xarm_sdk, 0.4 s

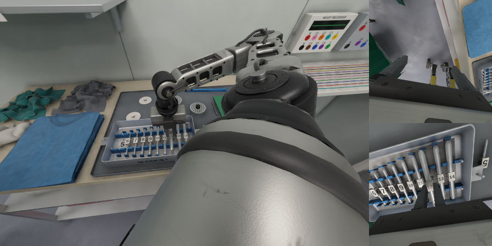R 281 -310 64, 0 0 -100, -80 -60 0, 16. L 492 254 256, 0 0 -100, 0 -100 0, 110. Base. Head -60 48. Camera 80 -68 465, 34 -58 -74, -87 -50 0
right.set_servo_cartesian([281.1, -310.4, 63.7, -180.0, 0.0, -53.5])
right.set_gripper_position(120)
left.set_servo_cartesian([491.9, 254.2, 256.0, 180.0, 0.0, 0.1])
left.set_gripper_position(850)
base.move(0.0, 0.0, 0.0)
head.move(-60.0, 47.9)

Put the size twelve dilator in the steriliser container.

right.set_servo_cartesian([279.7, -310.9, 42.0, -182.2, -0.2, -53.5])
right.set_gripper_position(105)
left.set_servo_cartesian([491.8, 254.3, 256.0, 180.0, 0.0, 0.1])
base.move(0.0, 0.1, 0.0)
